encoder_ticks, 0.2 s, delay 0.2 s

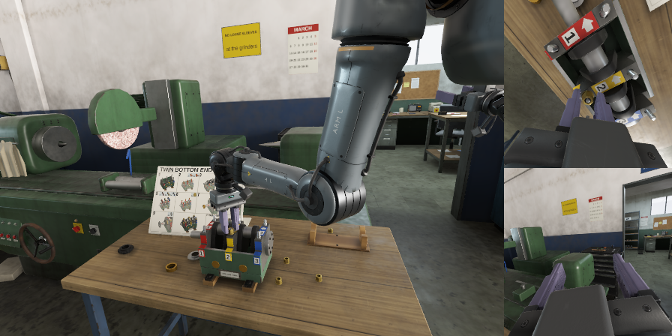R joints 20 54 -64 125 55 -19 23, 535 -207 1333, 97 16 19, 14 -98 10, 80. L joints 5 6 34 88 20 -95 -22, 371 522 978, 0 0 -100, 54 -84 0, 25. Torso joints 677. Base. Camera -355 419 1370, 96 3 -28, 2 -100 -5
2274,2664,1325,3467,2677,1835,2307,80,2100,2111,2437,3048,2276,965,1798,25,677,0,0,2048

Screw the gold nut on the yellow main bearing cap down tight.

2274,2664,1325,3467,2677,1835,2307,80,2112,2139,2367,3016,2548,960,2194,25,677,0,0,2048
